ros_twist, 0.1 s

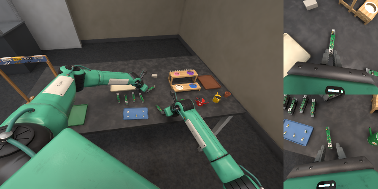R 639 164 52, 28 50 -82, 87 -50 0, 36. L 768 371 31, 54 -20 -82, -34 -94 1, 14. Camera 126 43 725, 60 35 -72, 50 -86 0

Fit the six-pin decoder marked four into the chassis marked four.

right_twist: {linear: {x: 0.000, y: 0.000, z: 0.000}, angular: {x: 0.00, y: 0.00, z: 0.00}}
right_gripper: {position: 0.036}
left_twist: {linear: {x: 0.000, y: 0.000, z: -0.020}, angular: {x: 0.00, y: 0.00, z: 0.00}}
left_gripper: {position: 0.000}
